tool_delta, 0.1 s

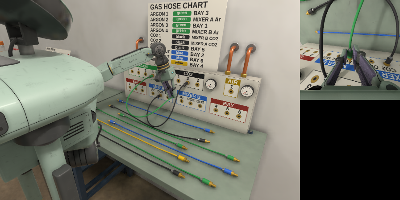R 117 371 902, 33 94 0, -75 26 60, 15. Base. Camera 519, 0 41 91, 100 1 0

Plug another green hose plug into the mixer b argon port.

R493500542499498497486 B500500500
